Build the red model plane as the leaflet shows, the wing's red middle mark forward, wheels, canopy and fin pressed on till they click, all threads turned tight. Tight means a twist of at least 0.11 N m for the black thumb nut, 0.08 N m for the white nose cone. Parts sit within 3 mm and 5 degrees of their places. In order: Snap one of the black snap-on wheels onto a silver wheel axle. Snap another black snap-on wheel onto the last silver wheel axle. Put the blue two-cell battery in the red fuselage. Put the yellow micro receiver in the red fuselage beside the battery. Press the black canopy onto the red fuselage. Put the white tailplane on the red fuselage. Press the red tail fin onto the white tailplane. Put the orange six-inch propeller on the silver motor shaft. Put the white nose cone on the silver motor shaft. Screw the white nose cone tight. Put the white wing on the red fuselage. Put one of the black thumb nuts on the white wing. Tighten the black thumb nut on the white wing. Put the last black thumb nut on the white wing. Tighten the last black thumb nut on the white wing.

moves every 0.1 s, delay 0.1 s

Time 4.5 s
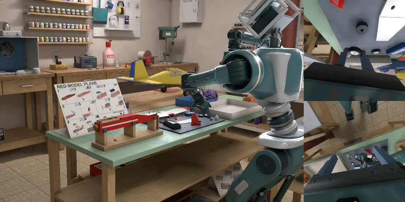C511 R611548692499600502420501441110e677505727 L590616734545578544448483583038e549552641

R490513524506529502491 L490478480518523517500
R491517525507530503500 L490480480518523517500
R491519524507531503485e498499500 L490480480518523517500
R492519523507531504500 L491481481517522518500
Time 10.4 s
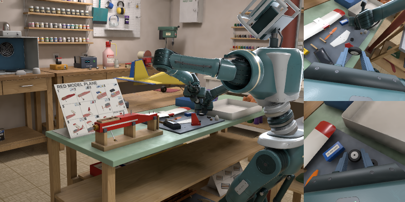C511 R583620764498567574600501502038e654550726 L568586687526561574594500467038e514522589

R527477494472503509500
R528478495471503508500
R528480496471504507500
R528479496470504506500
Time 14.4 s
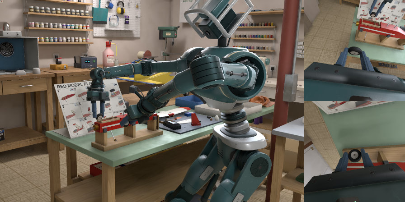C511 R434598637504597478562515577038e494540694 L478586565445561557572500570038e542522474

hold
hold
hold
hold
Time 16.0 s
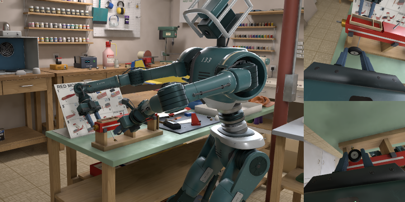C511 R435608631547576455569500572038e482551670 L467605599444561556570500571038e519547500

L499504502
hold
hold
R499508499 L501509501
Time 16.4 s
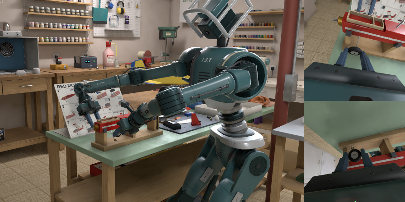C511 R435608631547576456569500572038e482551670 L466608601444561556570500571038e518549502

R498516498500500501500 L503518503500500499500
R498519497 L504522504
R498517498500501501500 L503519504
R499513498 L502514502
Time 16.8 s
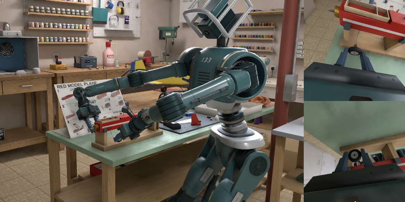C511 R435614630546577455569500572038e482553666 L467614602444562556570499571038e519554503

R500509498500500501500 L500509501
R501506498 L498505501500500499500
R502503498 L498502502
R503500498 L497500503
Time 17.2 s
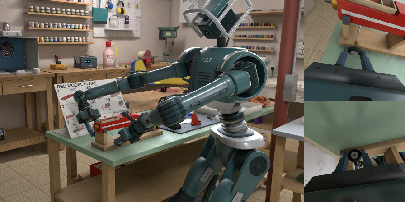C511 R435618629545577455569501572038e482555664 L467619603445562556570499571038e519558505

R503499497 L497500503
R503500496 L497500503
R504500496 L496500504
R504500497 L496500504
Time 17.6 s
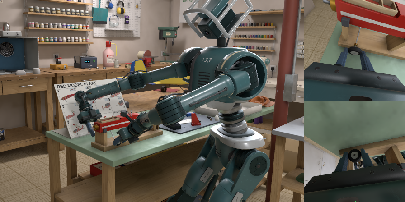C511 R436618628545577455569501572038e482555667 L466619604445562556570499571038e518558506

R503500498 L497500503
hold
R500500499
hold
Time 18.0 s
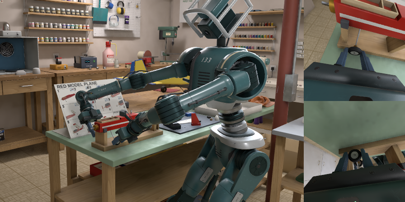C511 R437618627545577455569501572038e483555669 L465619605445562556570499571038e518557508

hold
R503500498 L497500503
R506500495 L495500505
R506500494 L494500506
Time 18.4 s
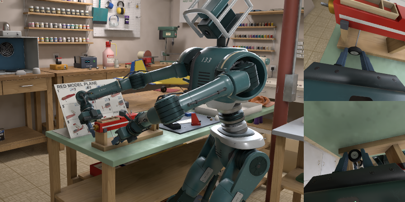C511 R438618626545577455569501572038e483555669 L464619606445562556570499571038e517557509

R508500491 L492499507
R509501491 L492499507
R508502491
R506502493 L496499504
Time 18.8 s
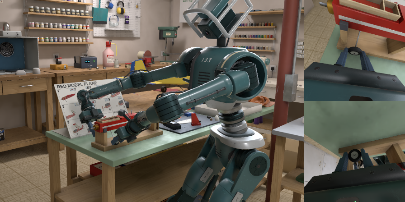C511 R438618626543579456570502571038e484555673 L464619606446563555570499571038e516556510

R503502496 L499499501
R500502499 L501499499e501500498
R498501502 L503499497
L503500497
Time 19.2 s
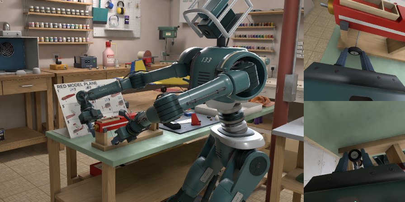C511 R438618626545577455570502572038e483555670 L464619606445562556570499571038e517556509

R497500504
R497500504 L503501497500500500500
hold
hold
R498500503 L502501499
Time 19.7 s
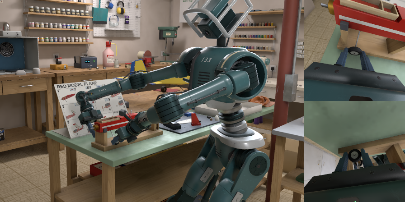C511 R438618626546576454569501572038e483555669 L464619606444562556570499571038e517557509

R499500502501500501510 L501501500500500500510
R499500501501500501507 L501500500500500500507
R500500501
L500500499
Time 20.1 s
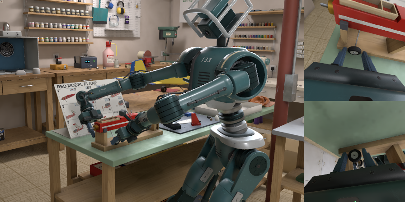C511 R438618626545577455570501572045e483555670 L464619606444562556570499571047e517557509

R500500500
hold
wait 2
R495491505 L505492496
R490481511499498501500 L509482490
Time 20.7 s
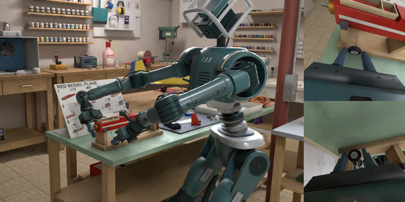C511 R438618626545577455570501572045e483555670 L464619606444562556570499571045e517557509

R493475519497490507500 L510473481500499499500
R498475525496482515500 L510469473500497497500
R502477530495477519500 L509465464501493493500
R505480531495474519500 L509463458502489490503
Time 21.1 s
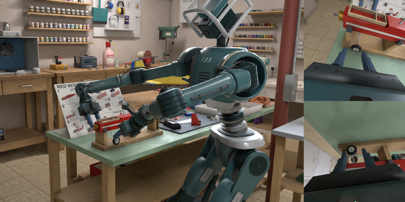C511 R435609634542581459558511581045e484550676 L469609598444563554568498573045e519549500

R506483532496473519500 L509462454503487489500
R506485532497472519503 L509462453503485488500
R507486532497471517500 L508463453502485488500e526458471
R507486532498470516500 L508464453502484488500e529459474
